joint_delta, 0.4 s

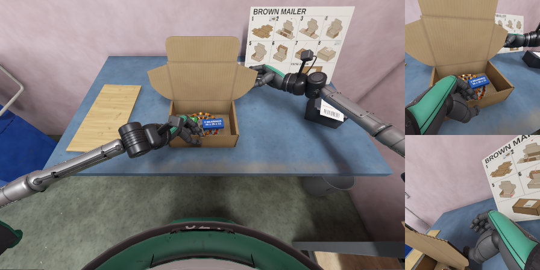R joints 46 49 -51 77 129 -32 2, 603 -155 952, -1 93 -38, 100 0 -1, 42, tips 14 18 124, 21 76 125, 4 75 125, -13 76 121, -27 77 109. L joints 28 51 -56 128 24 -47 85, 393 12 890, -3 -63 -77, -100 2 2, 12, tips 15 -32 124, 21 -58 126, 4 -59 126, -13 -60 122, -28 -62 109. Torso joints 291. Base. Head 0 52. Camera 107 0 1334, 55 0 -83, 0 -100 0

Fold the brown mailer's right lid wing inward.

R499501500502500501500501t500500500i500500500l500500500 L499500500501499500500490t500494500i500503499m500504499r500509500l500508500 B500500500
